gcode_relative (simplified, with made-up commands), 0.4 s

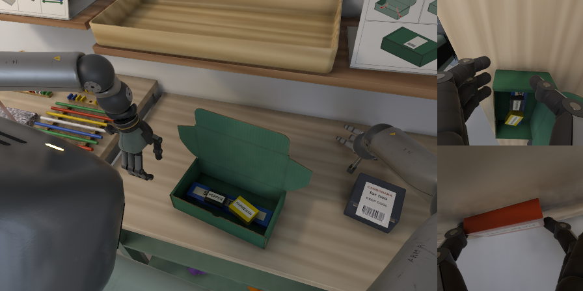R 814 -373 20, 68 -20 -71, 36 93 8, 96, tips 0 -63 145, 23 96 135, 0 51 147, -23 97 134. L 457 221 133, -1 -14 -99, 99 -13 1, 51, tips 0 35 145, 23 -34 146, 0 -33 147, -23 -33 146. Base. Camera 69 -167 763, 61 27 -75, 35 -93 -6

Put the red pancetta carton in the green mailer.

T1 G91 G1 X-1.5 Y1.9 Z9.2 A0.0 B0.0 C0.0 S79.7
T1 M100 (thumb) 0.0 -0.2 -0.8
T1 M100 (index) 0.0 -5.9 3.7
T1 M100 (middle) 0.0 -3.4 -1.9
T1 M100 (ring) 0.0 -7.2 4.8
T2 G91 G1 X0.4 Y-0.1 Z-0.2 A0.0 B0.0 C0.0 S50.4
